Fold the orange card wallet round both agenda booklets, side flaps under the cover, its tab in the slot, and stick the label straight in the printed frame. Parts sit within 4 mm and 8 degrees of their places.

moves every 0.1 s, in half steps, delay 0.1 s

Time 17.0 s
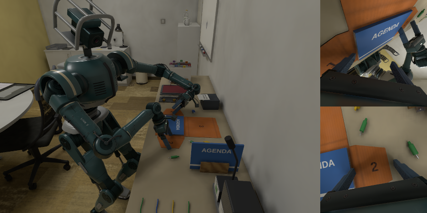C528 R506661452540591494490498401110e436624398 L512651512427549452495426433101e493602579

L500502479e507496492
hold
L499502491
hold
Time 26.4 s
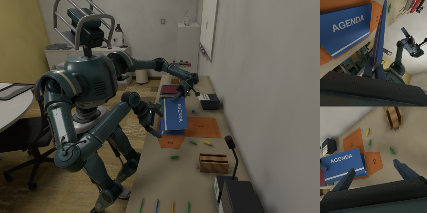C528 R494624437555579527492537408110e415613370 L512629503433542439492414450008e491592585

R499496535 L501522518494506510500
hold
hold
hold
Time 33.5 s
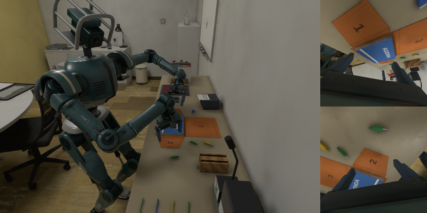C528 R505647446508599514410513457110e441617397 L515644522476577441575477439110e473580601

R500504493515532510500 L499512535517468506500
R500506493513532511500 L499514538519468505500
R501506495513532511500 L500514537519470505500
R501506495513532511500 L500514537520470507500
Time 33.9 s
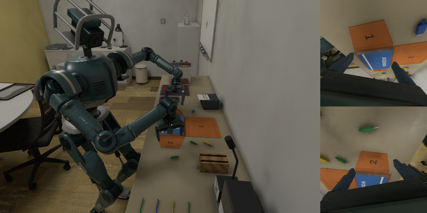C528 R505648444504597523402509481110e439618395 L515647530486584448589487456110e468577604

R500506493513530511500 L501512538519468505500
R500504493512526509500 L500512539519468505500
R501502495510520506500 L499512538519470505500
R501502497505512504500 L499512531516474504500
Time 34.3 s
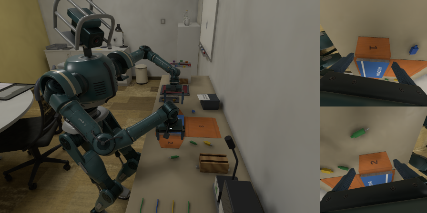C528 R505649443503595532400502503110e438620395 L515649538494591458597496476110e464574606

L499508526512480505500
L500504516506488503500
R500500500500500500500
L500502500
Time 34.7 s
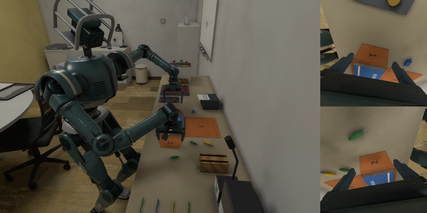C528 R505650443503594534400500509110e437621395 L515651543497594466600500491110e462572607

hold
hold
hold
R499512498489500502500 L499510503511500498500
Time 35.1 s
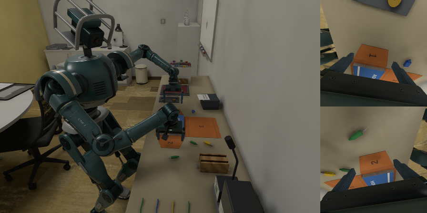C528 R505650443503594534400500509110e437621395 L515651543497594466600500491110e462572607

R500524496476500502500 L500522504524500498500
R500532496467500503500 L501532506533502497500
R499534494463500503500 L502534508537502497500
R499534494463500503500 L501534509537500497500
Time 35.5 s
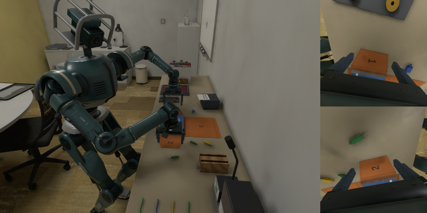C528 R505656442501599513400500509110e440619398 L515657545498599486599500490110e468576604

R499532494465500504500 L501532509535500496500
R499526494471500503500 L501526506529500497500
R500520496480500502500e512488509 L500520504520500498500
R501518497e507488500 L501520502511500498500
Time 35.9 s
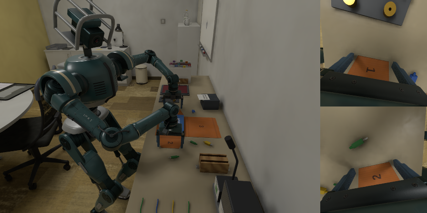C528 R505661441500600494400500509110e443618401 L515662546500600506599500490110e474581601

R499518498497500499500e502494496 L501518502
R499512498e501498497 L500512500
hold
hold
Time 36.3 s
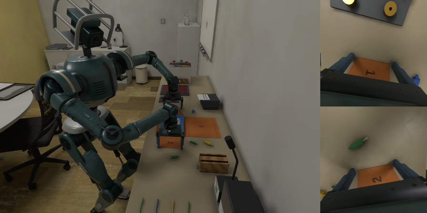C528 R505663440500600491400501509109e444616401 L515664546500600509599501490110e476583600

R500506500 L500506500
R500504500501500502495 L500504500501500497495
R500502500
hold
R498502501499500503495 L504502500499500498495
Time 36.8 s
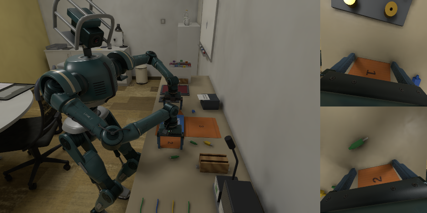C528 R505663440500600492400501509105e444616401 L515664546500600509599501490105e476583600

hold
R498504501501500502495 L503502501499500498495
hold
R498504501501500502495 L502502499499500498495
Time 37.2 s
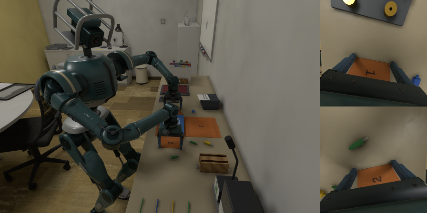C528 R505663440500600492400501509100e444616401 L515664546500600509599501489100e476583600

R498502501
R497496499499500503505 L503496501
R498486501 L503486501499500498505
R502472503500500500500 L501472497
R502462508502500499505 L499464494
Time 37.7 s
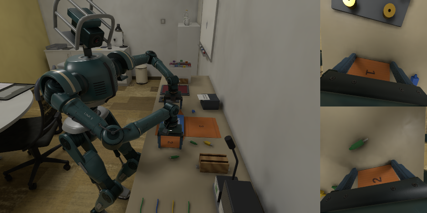C528 R505661440499600491400499509095e444615401 L515662546501600509599500489100e475583600

R502456511502500499505e513474495 L498458488500500500505
R502468511500500500505e511476496 L498468489500502500505
R500486504500500500505 L500486496500500500505
R500498500500500500505 L500498500500500500505
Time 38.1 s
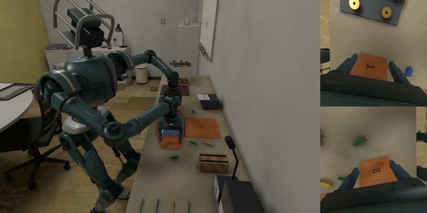C528 R505654442499600491400500509085e446611400 L515655544501600509599500489090e475581601

R500500500500500500505 L500500500500500500505
L500500500500500500505
R499502498500500500517 L500504500500500500514
R498510492 L500510500
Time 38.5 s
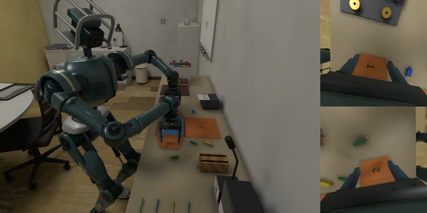C528 R505654442499600491400500509080e446611400 L515655544501600509599500489084e474581601

R496516489500502500529 L500518500501500502526
R495520487 L500522500
R496522489499500498512 L500526500
R498528492499500498500 L500528500
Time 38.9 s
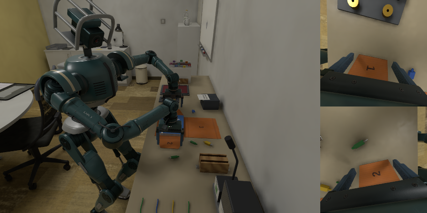C528 R504657440499600491400500510110e445612399 L515659544500600509599501489110e475582600

R501530497 L500528500
R500528500 L500524500
R500520500 L500516500
L500510500
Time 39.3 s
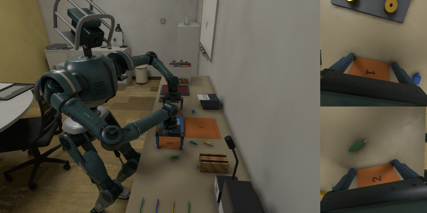C528 R504663439500600491400501509110e444614398 L515664544500600509599501489110e476584599

R500506500
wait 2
R500504500 L500506500500500500500
R500502500500500500495 L500504500500500500495
hold
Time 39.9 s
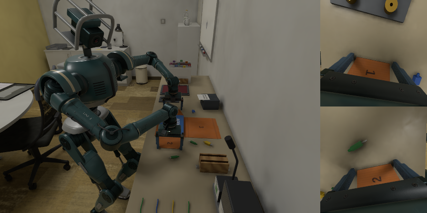C528 R504663439500600491400501509110e444614399 L515664544500600509599501489110e476584599

R500502500500500500495 L500504500500500500495
hold
R500502500500500500495 L500504500500500500495
hold
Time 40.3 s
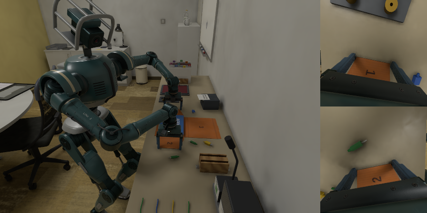C528 R504663439500600491400501509102e443615398 L515664544500600509599501489101e476584599

R502502499500500500495
hold
L500504500500500500495
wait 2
R501496497 L500496500
R501488497 L500490500
R500476500 L500478500
R501468502 L499468498
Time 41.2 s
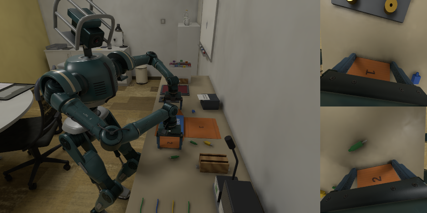C528 R504661439500600492400501509101e443614398 L515663544500600509599501489101e476584599

R502458508 L498458492
R502452515500500500505e517472502 L498454488500500500505
R502448524e523460503 L497450479
R504450530500500500505e525454507 L497448471500500500505
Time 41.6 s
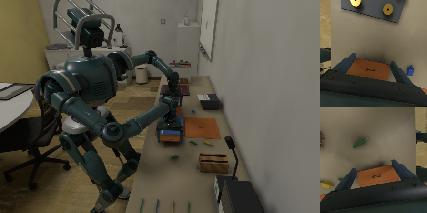C528 R504651442500600491400501509101e447608398 L514653542500600509599501489099e476582600

R504452535e525452511 L496454465500500500505
R503460537500500500505e524454514 L497462463500500500505
R504468535e520460514 L496470465500500500505
R503478529500500500505e515474514 L497478471500500500505
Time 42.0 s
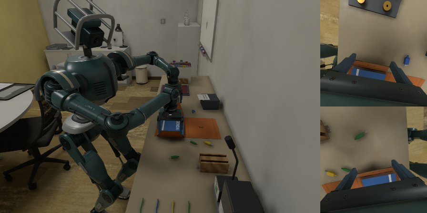C528 R505644449500600491400501509099e451601400 L514645535500600509599501490098e479583597

R503488517502500499505 L499490482500500500505
R501498506503500501505 L500498493500500500505
R500500500501500502505 L499500498498500501505
R500502500500500500505 L500502500498500501505
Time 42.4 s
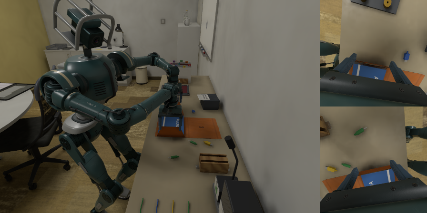C528 R505641451500600491400500509090e453597402 L513643532500600509599501490096e482585595

R500502500499500498505
R500502500500500500505 L500502500500500500505
hold
L500502500500502500495
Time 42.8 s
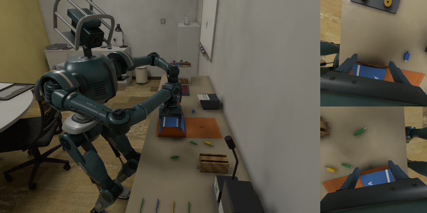C528 R505642451499600491400500509082e453597402 L513643532500600509599501490090e482585595

hold
L500500500500500500495
hold
hold
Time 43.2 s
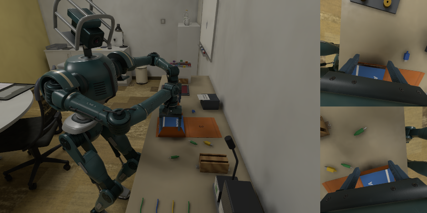C528 R505642452499600491400500509081e453597402 L513643532500600509599501489080e482585595

R499504498513492499500 L500510500487492501500
R499506498527486498500 L500518500472486500500
R501506502536490498500 L497514495464488502500
R505502509537496497483 L498502488463496503484
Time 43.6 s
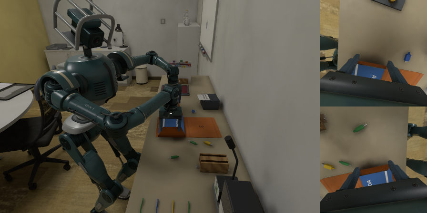C528 R505642451500600503400500503081e451599399 L513645532499600496600500496080e478583598

R507500512537500497500 L496496481462500501500
R508500514538502499465 L495494480463502500466
R508498514537504500500 L493492479463504500500
R509500511537504500465 L494494481462504501466
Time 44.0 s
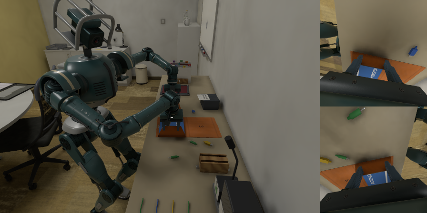C528 R506642454501595531400500503058e446605394 L512644528498595470600501495057e470577603

R509500511536502498500 L495496482462502501500
R506500510536500498467 L497496483463500500468
R503498514529490490500 L498494480470500501500
R502496524521478484480 L498496473475500501481
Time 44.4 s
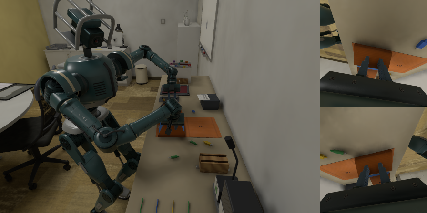C528 R508642457503583556400502502018e440613392 L511643524497583444600500494017e464573606

R502498547506474478500 L498498453484500500500
R504502567495474475500 L496504433
R503514577488474475500 L496514424
R504526571484476477500 L497528430
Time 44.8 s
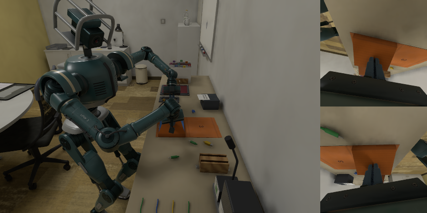C528 R508642467505582557403517485004e442614395 L511644514497579438600500494003e467576605

R503538561482478476500 L501540449
R502542547481478474500 L505546469500500500500
R499542535480478477500 L509544488
R500538523480478477500 L511538498
